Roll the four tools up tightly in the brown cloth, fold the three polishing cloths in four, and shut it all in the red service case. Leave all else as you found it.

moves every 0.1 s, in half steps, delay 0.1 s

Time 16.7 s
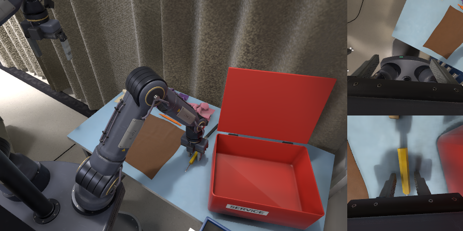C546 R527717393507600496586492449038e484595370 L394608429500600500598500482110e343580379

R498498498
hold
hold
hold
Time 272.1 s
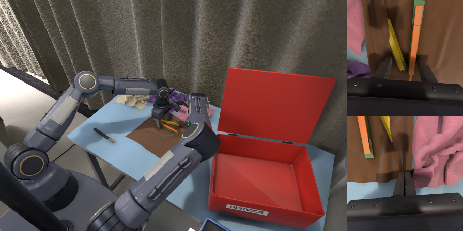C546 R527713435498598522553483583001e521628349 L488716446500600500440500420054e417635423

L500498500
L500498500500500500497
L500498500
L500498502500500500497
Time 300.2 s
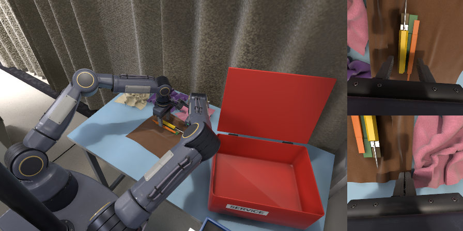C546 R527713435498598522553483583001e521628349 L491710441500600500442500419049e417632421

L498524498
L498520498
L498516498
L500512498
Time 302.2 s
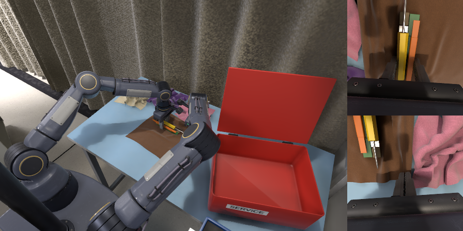C546 R527713435498598522553483583001e521628349 L491716441500600500442500419034e418634422

hold
L500500498500500500497
L498498498
hold
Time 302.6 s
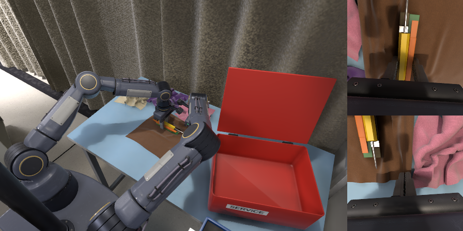C546 R527713435498598522553483583001e521628349 L491716441500600500442500419030e418634422

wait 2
L498498500
L500496502500500498500
L503496504
L503496506500502498500
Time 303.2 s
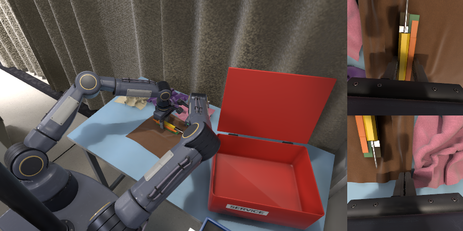C546 R527713435498598522553483583001e521628349 L491716442500600500442500419030e418634422

L505496507500504500500
L505496507500506500500
L505498507502506500500
L505500507502506500500
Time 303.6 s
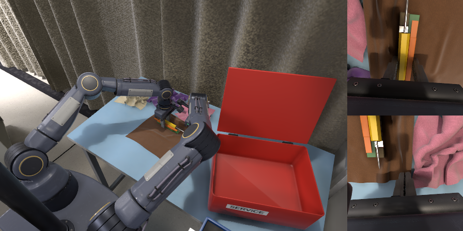C546 R527713435498598522553483583001e521628349 L492716444500600500439500421030e419636422

hold
L500500502
L498500500
hold
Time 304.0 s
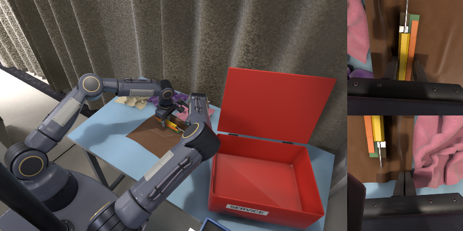C546 R527713435498598522553483583001e521628349 L493716445500600500438500422030e420637421

hold
hold
L498498498500500500509
hold
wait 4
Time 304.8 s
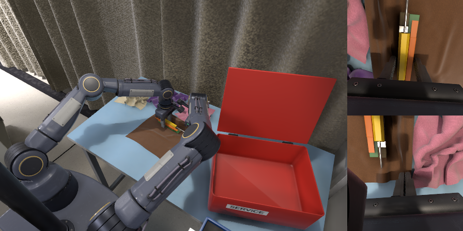C546 R527713435498598522553483583001e521628349 L493716444500600500438500422039e420637421

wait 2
L498494498
L498490498
L498484498
L498478498
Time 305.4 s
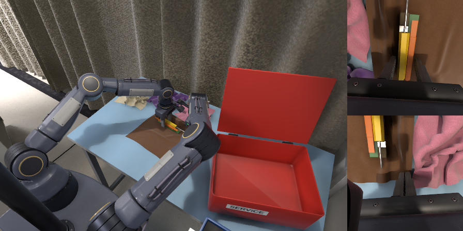C546 R527713435498598522553483583001e521628349 L493715444500600500438500422039e420636421

L498470500
L498466500500500498493
L495468507
L489474516
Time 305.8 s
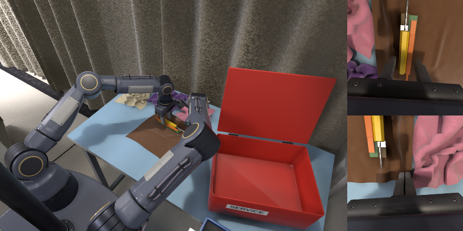C546 R527713435498598522553483583001e521628349 L493708445501600500438501422039e419633421

L483484531e490512510
L478488547500498498500
L473494555499498496493
L472498560501500494500
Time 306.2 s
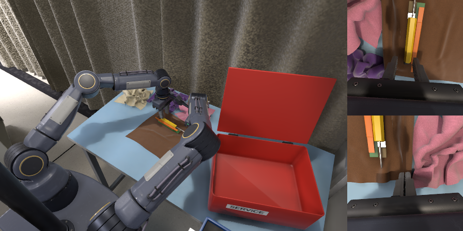C546 R527713435498598522553483583001e521628349 L490706452502600500438501421025e417634422

L473504557501500496494
L478508549501500496500
L484512535
L490512522
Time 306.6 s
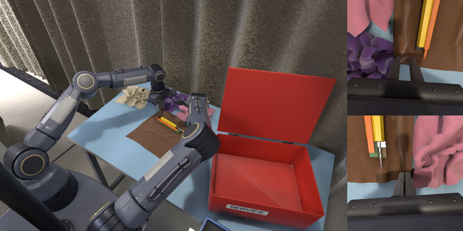C546 R527713435498598522553483583001e521628349 L485708464505600500438504421019e414638426

L493512509
L496508503
L498504498
hold
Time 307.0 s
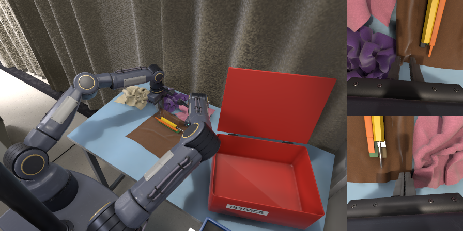C546 R527713435498598522553483583001e521628349 L484710466505600500438504421019e414639426

hold
L500502498
L500504498
L500508498
L500512498
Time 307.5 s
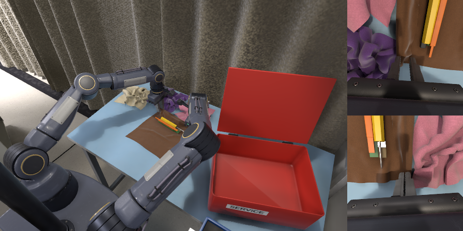C546 R527713435498598522553483583001e521628349 L484711466505600501438504421019e414640426

L500514498
L500514498
L500514498
L500514498
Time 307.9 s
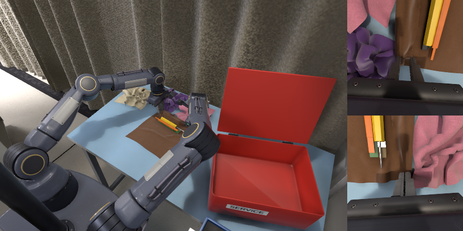C546 R527713435498598522553483583001e521628349 L485714466505600501438504421019e414641426

L500510498500500500497
L498506498
L498502498
hold
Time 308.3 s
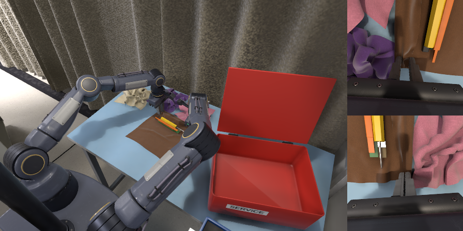C546 R527713435498598522553483583001e521628349 L485716466505600500438504421016e415642427

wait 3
L500498498500500500503
L500500498
hold
L498502498
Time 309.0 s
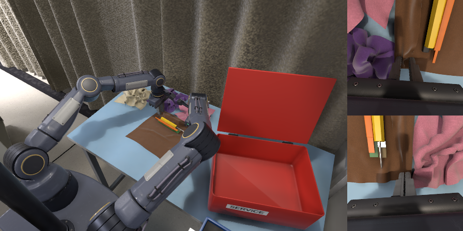C546 R527713435498598522553483583001e521628349 L485716466505600500438503421016e415642426

L498502498500500500495
hold
L495502497500500500493
L495502495500500500497
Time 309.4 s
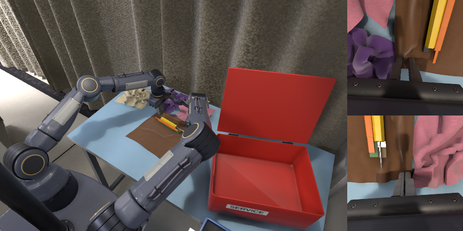C546 R527713435498598522553483583001e521628349 L485716466505600500438504421012e415643426

L495500495500500500497
hold
L495502497500500500497
L495502495
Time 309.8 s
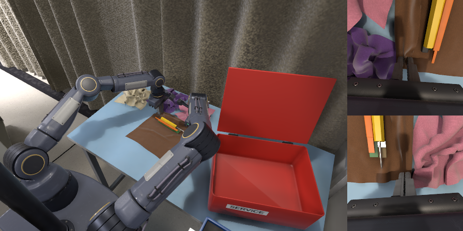C546 R527713435498598522553483583001e521628349 L484716465505600501438504421003e414642427

L495502495500500500497
L495502495
hold
hold
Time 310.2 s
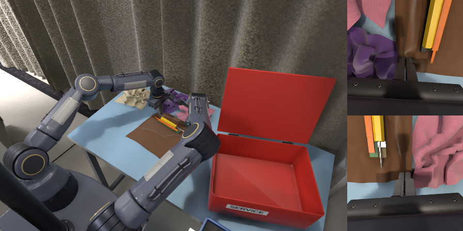C546 R527713435498598522553483583001e521628349 L484716465505600501438504421002e413641427

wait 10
R498496498 L495498497
R497494496500502500500 L495494497
R495490495498506498500 L496488499498500502500
R495488493496510499500 L496482499
R492486491496510499500 L495478497
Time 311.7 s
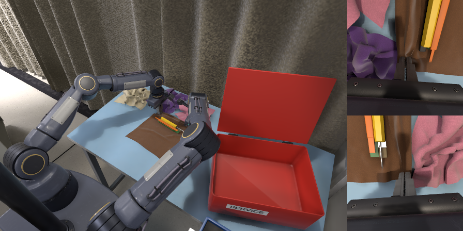C546 R526712435499598520555483582001e520627349 L484715465504600500438503421002e414641427

R494484489496510501500 L493476497
R492484489496508501500 L493476495
R492486487496508501500 L491478495500502500500
R489486486496504503500 L489478494
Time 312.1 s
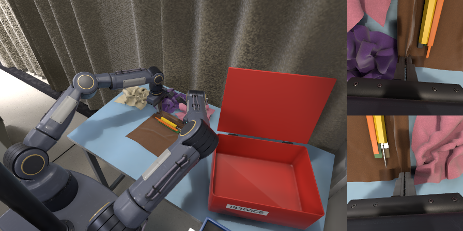C546 R525709433500598518560486578001e519624348 L483711464504600500438503422002e412637426

R487486484496502503500 L488480492
R487486482496500503500 L488482490
R487486482496500503500 L486484488
R489488482496500503500 L485486486
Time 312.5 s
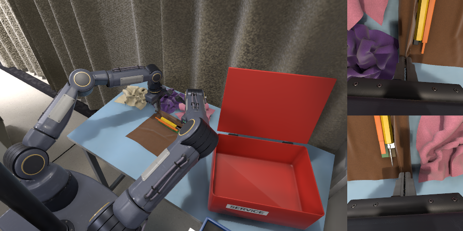C546 R523707430499599515562489578001e519622347 L481707463504600500437503422002e410635426

R487488484496500503500 L485486484
R487490482496500503500 L485488484
R487492482496500503500 L483490485
R487494482 L483494483
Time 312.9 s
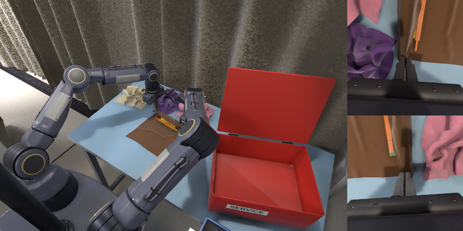C546 R520704426497599513562492578001e519619345 L478705460504600500437503422002e405630426

R487496482498500500500 L485496482
R484498480498500500500 L485498482
R486502480 L485502482
R487506482498500502500 L485506482
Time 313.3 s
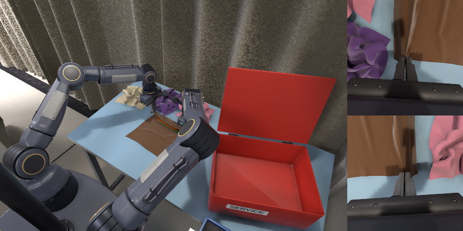C546 R517704423496599511562494578001e519617342 L475704457504600500437503422002e402627426

R487508482496500503500 L485508484
R487510486 L487510486
R490510488 L488510488
R492508489 L490508490
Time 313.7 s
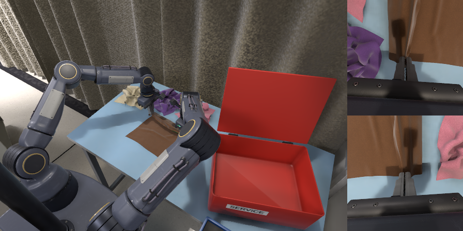C546 R515706420494599510562496579001e519617342 L473706453504600500437503422002e399625426

R496504490 L495504493
R497502494498500500500
L498500498
hold
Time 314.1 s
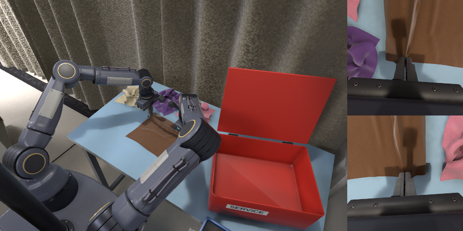C546 R514707419494599509562496578001e519617342 L472707453504600500437503422002e399625426

hold
R499502496 L498500498
R499506496 L497504496
R499510496500502500500 L497510496
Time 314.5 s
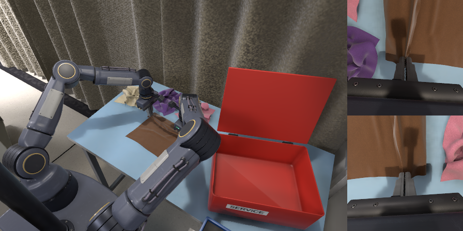C546 R514708419494599509562497579001e519617342 L472708452504600500437503422002e399625426

R497512496 L495512497
R497514496 L496514499
R499514496 L498514498
R500514498 L498514498502498500500
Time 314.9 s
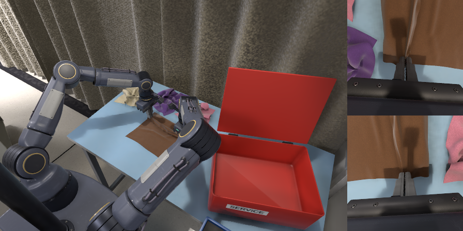C546 R514711418494599509562497578001e519618342 L472711452504600500437503422002e399626427

R500514500 L498514500
R500514500 L498514502e501516508
R502514500 L500514502
R502512500 L500512500
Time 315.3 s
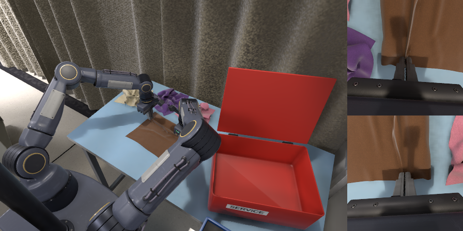C546 R514714419494599509562497578001e520619343 L472714452505600501438503422002e399628428

R500506500 L500508500
R500502498
L498500500500500500500
hold
hold
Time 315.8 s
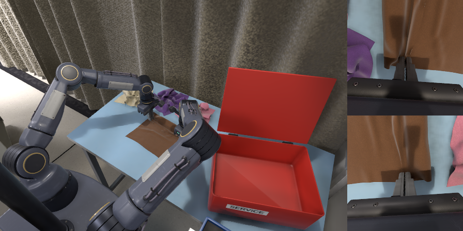C546 R514715419494599509562497578001e520620344 L472715453505600500438503422002e399629428

R500498498500500500514 L498498498500500500513
hold
hold
hold
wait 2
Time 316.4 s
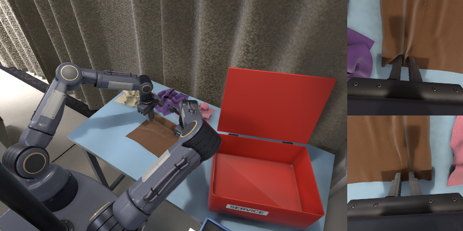C546 R515715419494599509562497578015e520620344 L472715453505600500438503422015e399629428

hold
hold
hold
hold
hold
hold
hold
hold
L498500498
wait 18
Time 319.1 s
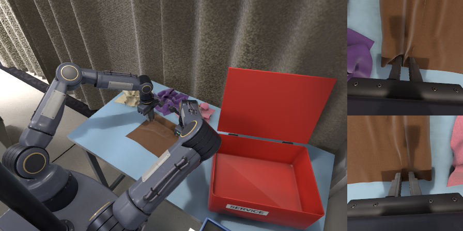C546 R514715419494599509562497578015e520620344 L472716453505600500438503422015e399629428

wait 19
R498496498 L498494498
R498492498 L498490498
R500486498 L498486500
R500480498500500500512 L498480500500500500513
R502474498 L498474500
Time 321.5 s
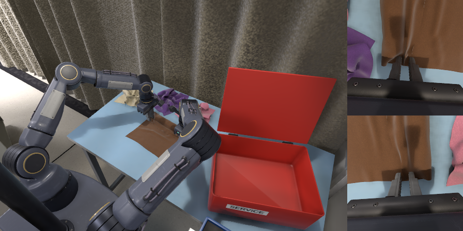C546 R514714419494599509562497578015e520619343 L472714453505600500438503422015e399628428

R500468498502500500525 L498468500500500498525
R500466502504500501500 L500466502497502494500
R501464504505500505500 L503464504495502493500
R501466506503500506500 L503466504492500491500
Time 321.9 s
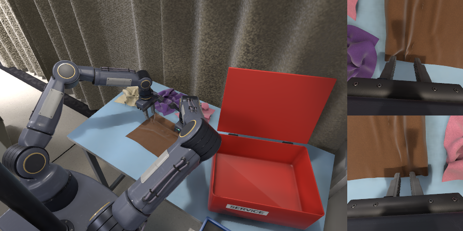C546 R515707419493599511562496578034e520616341 L472707453507600499437504422040e397626427

R499470506503500506500 L504470501492500491500
R497478507505498505500 L503476504495500493500
R500486502 L502486502497500494500
R500492500 L500492500
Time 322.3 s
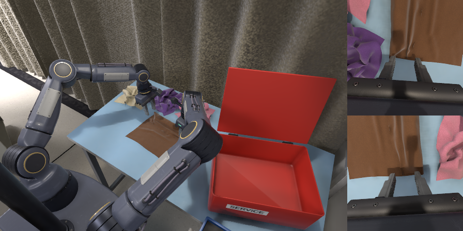C546 R515702421489598514562496578040e520616339 L473702454512599495438504422040e395625428

L500496498
hold
hold
hold
hold
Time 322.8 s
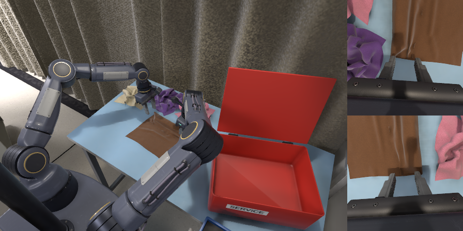C546 R515702421489598514562496578040e520616339 L473702454513599494438504422040e395625428

R497500496 L497500496
R495500493e506506497 L495498493 B503500500
R492498487 L490498488 B506500500
R491498485 L489498484 B510500499
R486498480 L484500478 B512501499
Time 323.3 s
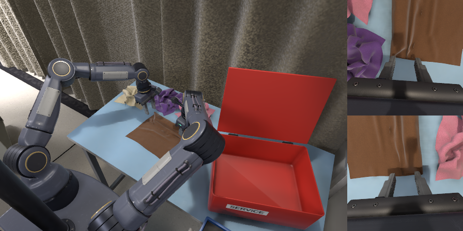C546 R515702421489598514562496578040e522615339 L473702454513599494438504422040e394624429

R484498476 L482498477 B514501499
R481498475 L481498475 B514501499
R481498475 L481498475 B514500499
R483500474 L483498474 B514500499
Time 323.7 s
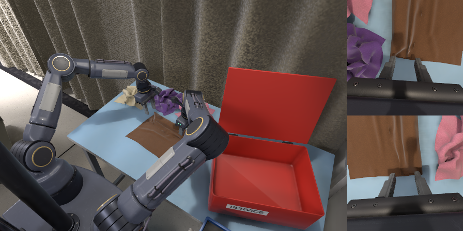C546 R515702421489598514562496578040e524612340 L473701454513599494437504422040e393621433

R486500480 L484500478 B513500499
R489498482 L487498482 B511501499
R489498486 L490500488500498500500 B508501499
L494498491
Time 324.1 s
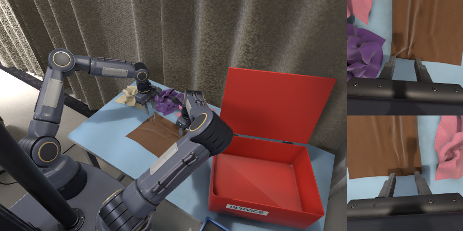C546 R515702421489598514563496578040e526610342 L473702455513599494438504422040e393618436

hold
hold
hold
hold
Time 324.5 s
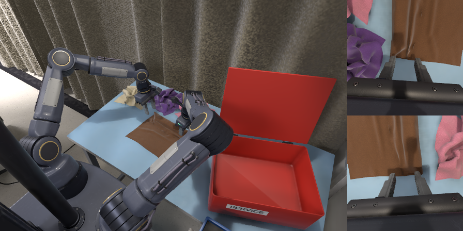C546 R515702421489598514563496578040e526610342 L473702454513599495438504422040e394618436

R499498496 L506498497498500502507
R501494492502500500500 L511498494497500505515
R502492487 L523498492496500511500
R504490485504500501500 L535498490495500515514
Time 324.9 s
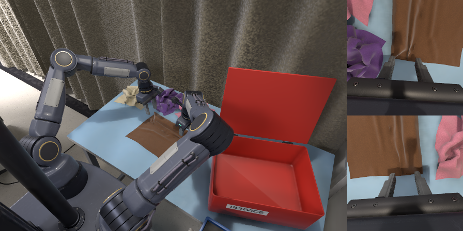C546 R515701420489598515563495578040e526609340 L475702454510599492438500422055e398620437

R505488481504498501500 L548500485491502518500
R508486476504498501500 L552502483489502520500
R506486475504500499500 L553508479490502522500
R508488474504500499500 L551512477491500520500
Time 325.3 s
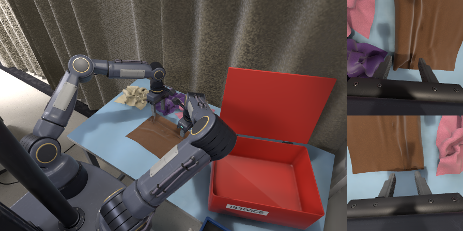C546 R517699415489598518562493578040e526607334 L486702451495599485438485423057e416627435

R506490479504500499500 L545516478493500517500
R505492483 L535516482494502513500
R502494487 L524512486495502509500
R501496492 L513508492497500507500
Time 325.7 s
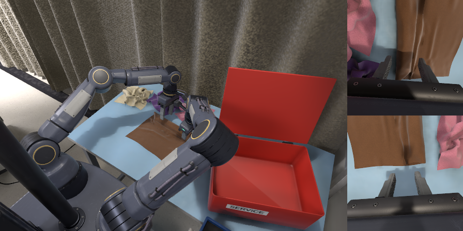C546 R518697412489597519562492578040e526605331 L493705447486597481439476424057e428635431

L505504495
hold
hold
hold
hold
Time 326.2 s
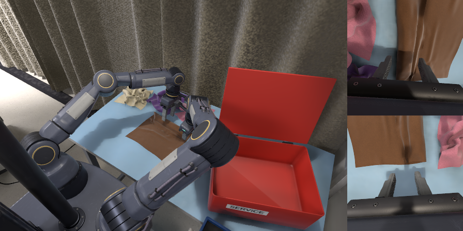C546 R518697411489597519562492578040e526604330 L495706446483597480440474424057e432638429

hold
L498498500
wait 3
L494500501499500496500
L490502502500498490496
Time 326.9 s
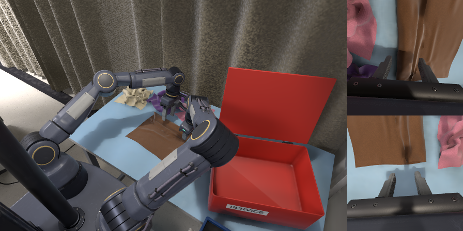C546 R518697411489597519562492578040e526604330 L495706447484597480440474424057e432638429

L485504505501498482500
L479508506502496475500
L479510506501496473500
L480510503502496475500
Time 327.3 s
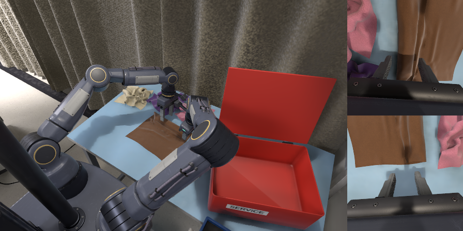C546 R518697411489597519562492578040e526604330 L492708448497598481439483423053e419632435

L488512500501498484500
L493516497500500490500
L499518494
L499518494502500498500
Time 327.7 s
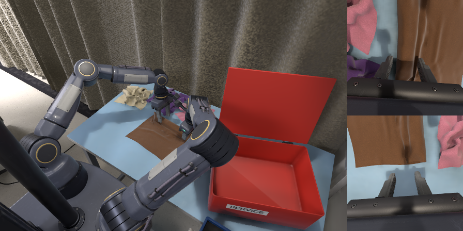C546 R518697411489597519562492578040e526604330 L490711448508598481438490422053e413631438

L499518496
L497516496
L500512498e501516506
L500506498
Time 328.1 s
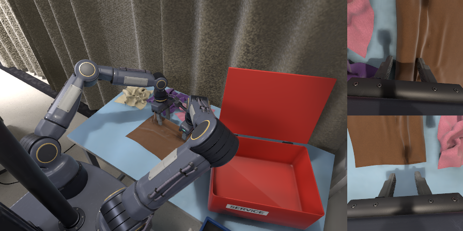C546 R518697412489597519562492578040e526604330 L490715447508598482438491422053e413633438

hold
L498500498
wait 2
L500498498502500500497
hold
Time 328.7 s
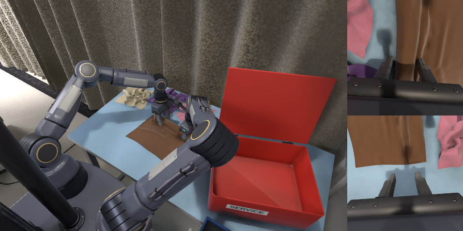C546 R518697412489597519562492578040e526604330 L490715447508598482438491422053e413633439

hold
hold
hold
L498500498500500500497
